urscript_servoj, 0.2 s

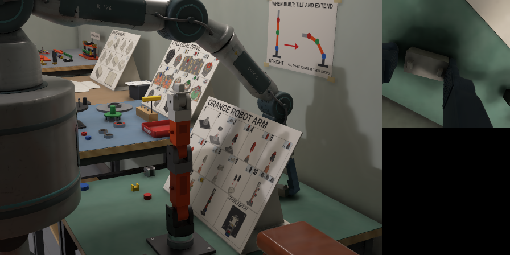R joints -1 91 44 1 45 -23, 734 17 15, 0 1 -100, -40 91 1, 68. Torso joints 319. Base. Camera -67 -1065 567, 43 86 -27, 89 -45 0
servoj([-0.0216, 1.5852, 0.7611, 0.0130, 0.7918, -0.4040])
rq_move(62)
set_torso([0.319])
set_base([0.000, 0.000, 0.0000])

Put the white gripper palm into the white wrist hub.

servoj([-0.0211, 1.5857, 0.7588, 0.0128, 0.7948, -0.4044])
rq_move(175)
set_base([0.000, 0.000, 0.0001])
